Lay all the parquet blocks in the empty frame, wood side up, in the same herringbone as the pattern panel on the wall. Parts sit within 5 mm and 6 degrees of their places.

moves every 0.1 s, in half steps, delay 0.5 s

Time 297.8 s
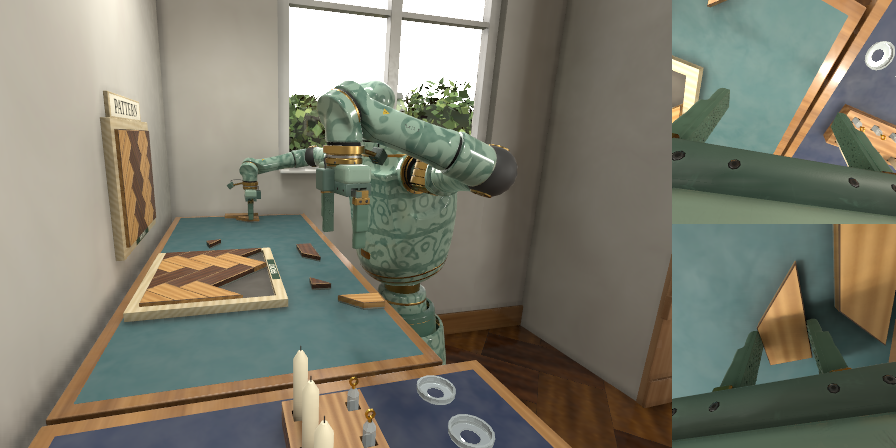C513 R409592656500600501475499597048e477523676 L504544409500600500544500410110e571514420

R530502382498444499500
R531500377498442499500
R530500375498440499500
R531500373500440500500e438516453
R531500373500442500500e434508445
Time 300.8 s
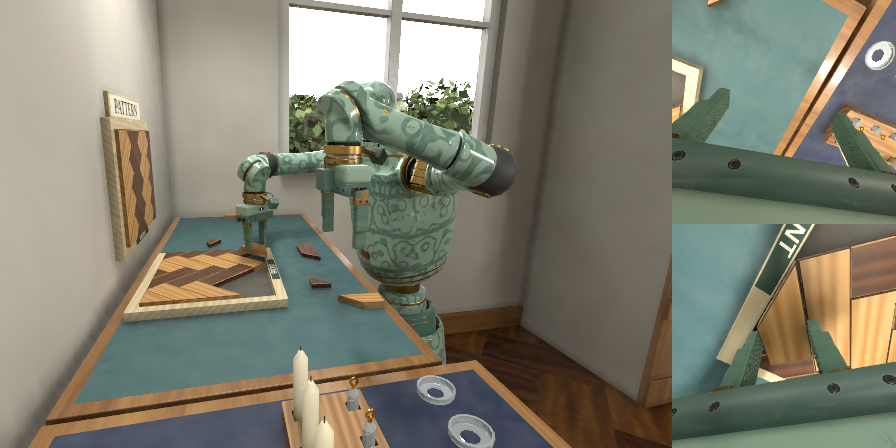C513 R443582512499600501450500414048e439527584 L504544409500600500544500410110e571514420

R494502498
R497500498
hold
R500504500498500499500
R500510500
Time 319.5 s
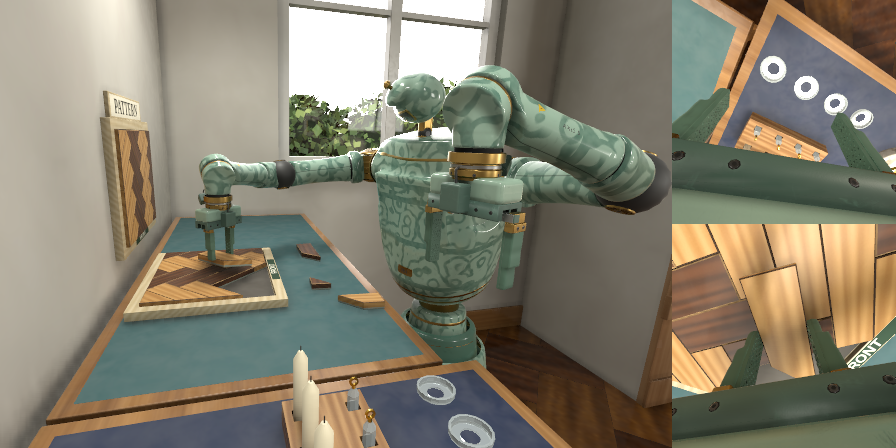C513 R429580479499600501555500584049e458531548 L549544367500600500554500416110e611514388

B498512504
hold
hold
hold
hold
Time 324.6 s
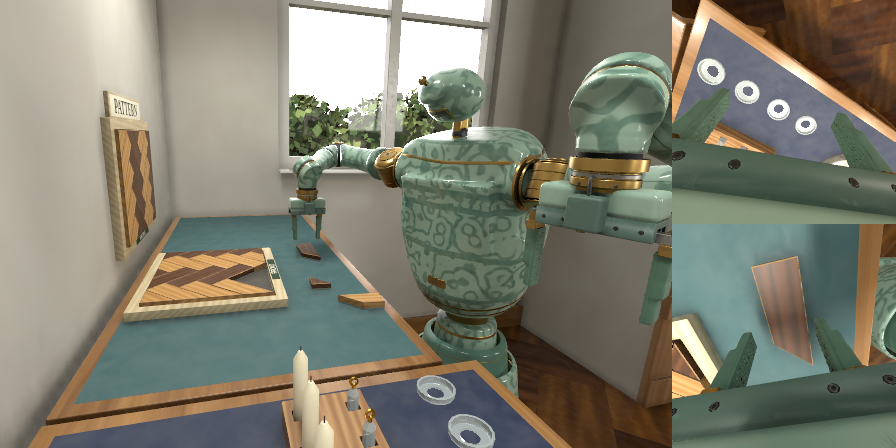C513 R479583542500600500596500527064e503517609 L572544348500600500559500419110e636514371

R501546506
R500534503
R500518500
hold
hold
hold
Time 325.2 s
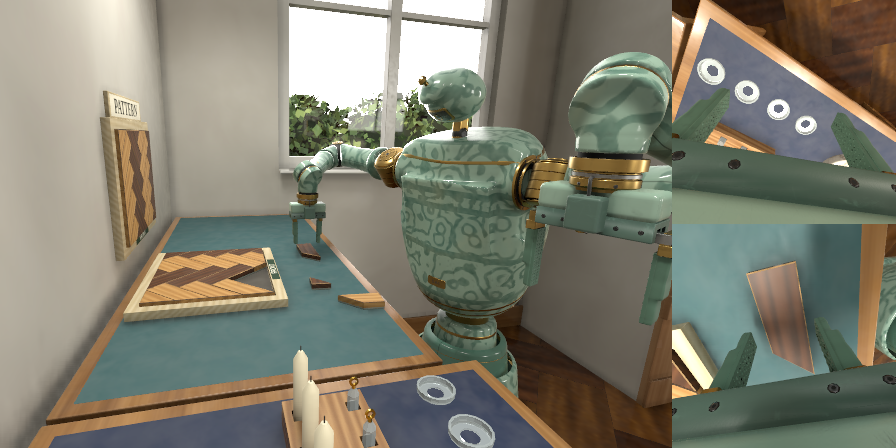C513 R479587543500600500597500526064e504517609 L572544348500600500559500419110e636514371

R502498501502500501460
R502498501500500500460
R500500500500500500460
R500500500500500500490
R500482500500500500490
R500454500500500500490
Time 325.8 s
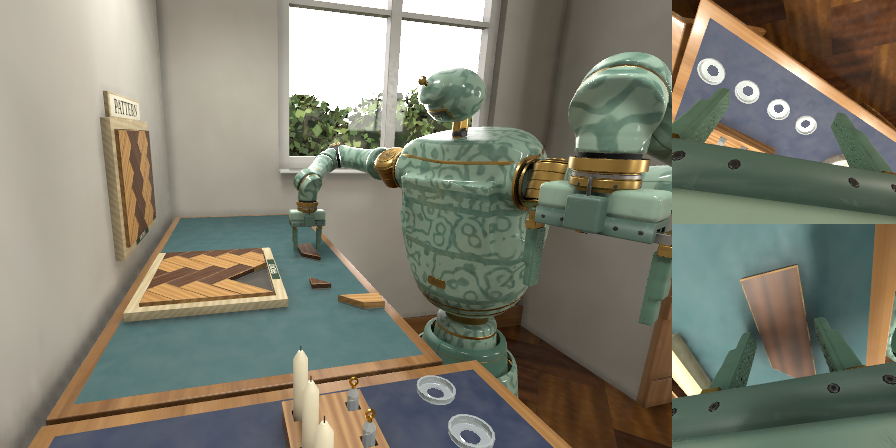C513 R479593543500600500597500525064e503518609 L572544348500600500559500419110e636514371

R498436493500492500500
R491436478500476500500
R483454459500458500500
R475478443500444500500
R469494431500432500500
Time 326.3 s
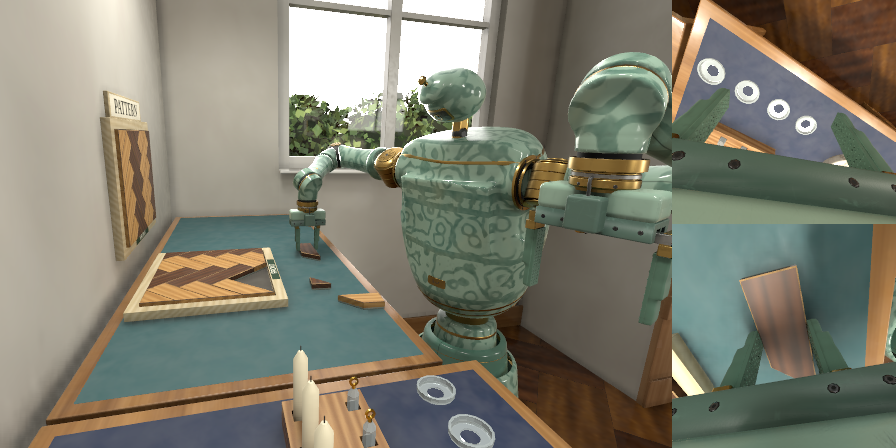C513 R479591543500600501597500525049e503518609 L572544348500600500559500419110e636514371

R465500423500422500500
R463500419498418499500e437548421
R463500419498416499500
R463498419499416502500
R463500419499418502500
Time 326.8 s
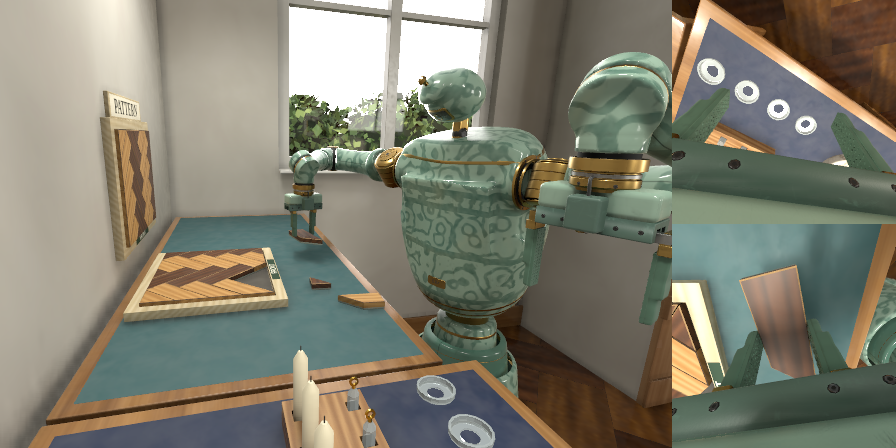C513 R475578535500600501586500551049e497522604 L572544348500600500559500419110e636514371

R463500419499418502500
R463498419499416502500
R463498419499416502500
R463500419499416502500
R465500421499420502500
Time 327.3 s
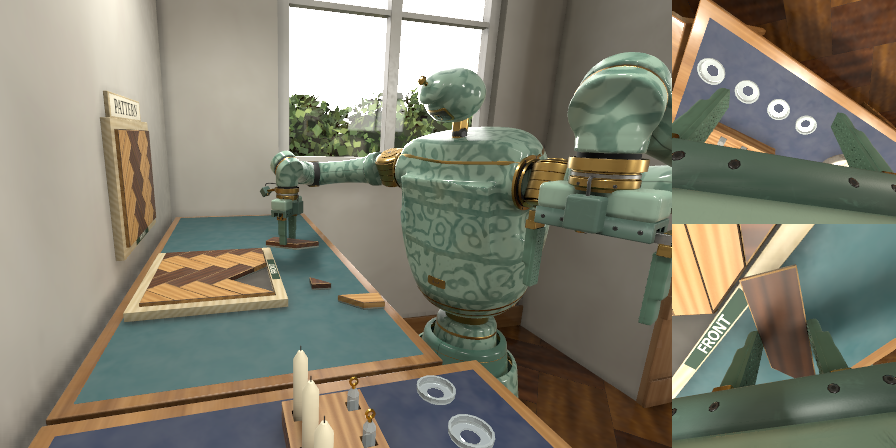C513 R466579514501600501527499596049e480534584 L572544348500600500559500419110e636514371

R466500426499426502500
R472508438499436502500
R478522453497450500500
R487524470497468500500
R494514488499486502500
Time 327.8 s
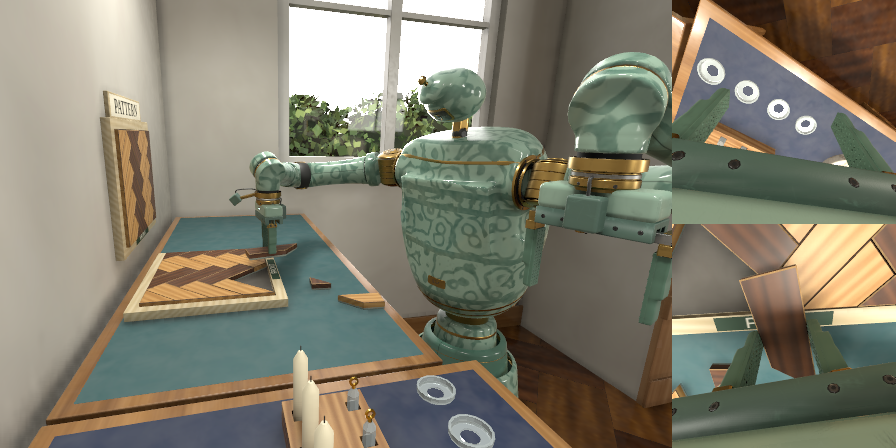C513 R456579492500600502452498588049e471533561 L572544348500600500559500419110e636514371

hold
hold
hold
hold
R502506501498500499500
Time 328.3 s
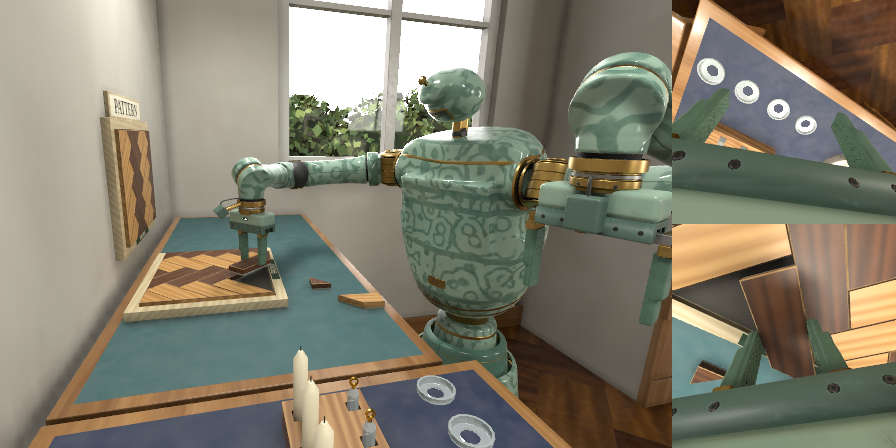C513 R449581477500600502416499554049e469531546 L572544348500600500559500419110e636514371

R503512502
R503516502
R500516500
R494512498
R490504497
R491498498
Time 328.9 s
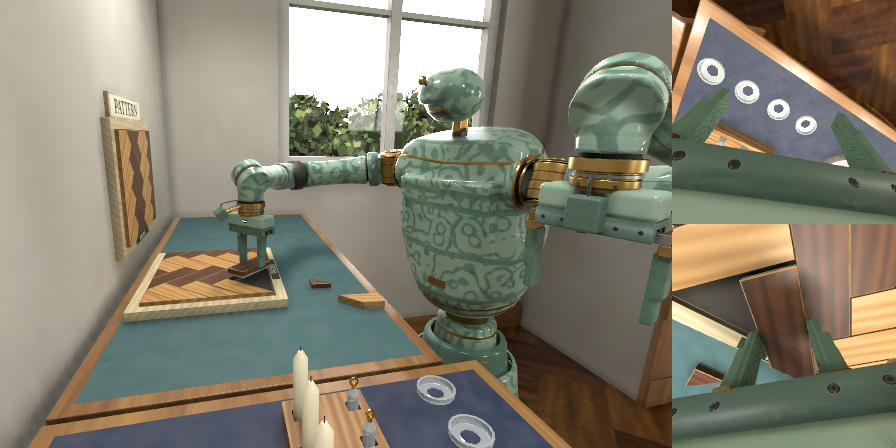C513 R449583477499600501414498551049e470532546 L572544348500600500559500419110e636514371

R497498500
R498504503
R498508503
R498508503
R499504502
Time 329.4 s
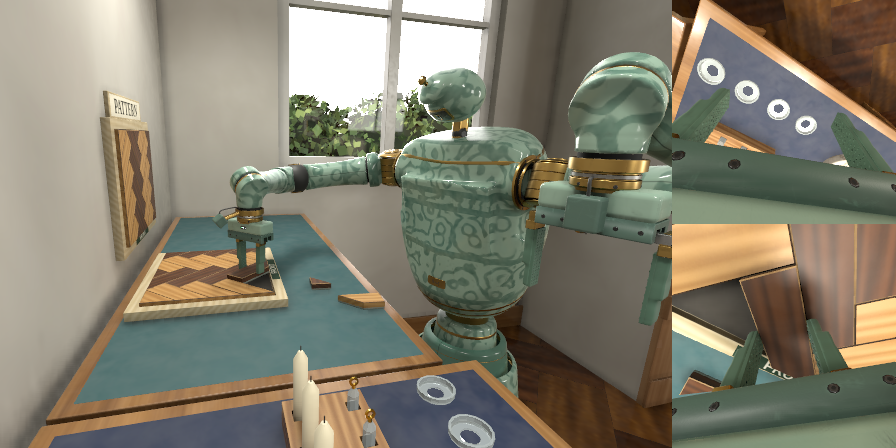C513 R448587476499600501414499551049e470534545 L572544348500600500559500419110e636514371

hold
hold
R499500502500500500515
hold
hold
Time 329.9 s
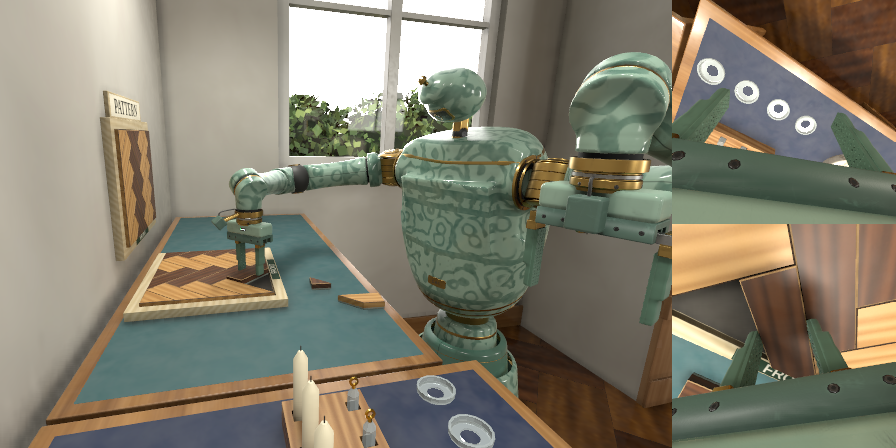C513 R448588476500600501414499551049e470534545 L572544348500600500559500419110e636514371

hold
R500488503
R500468503
R512454497500504500500
R537454488500512500500
R563466477500520500500
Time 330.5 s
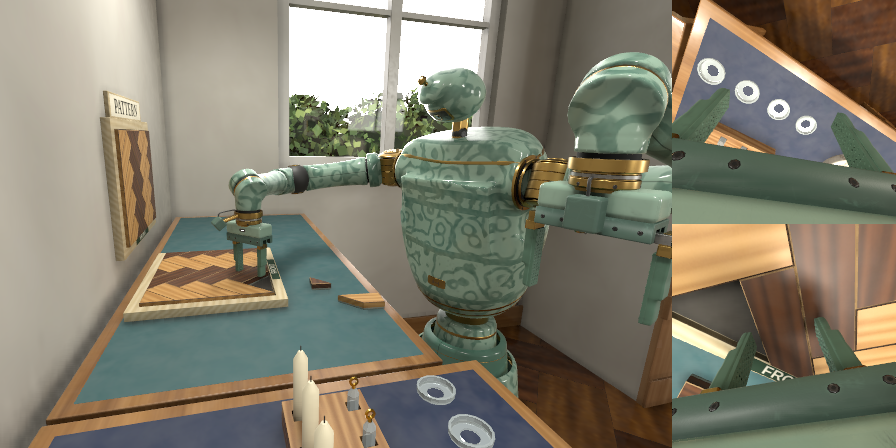C513 R447588476499600501414499551064e470534545 L572544348500600500559500419110e636514371

R586484470501528498500
R604496463501534498500
R617500459501536498500
R621500457498540499500e509532449
R621498457498540499500e512528438
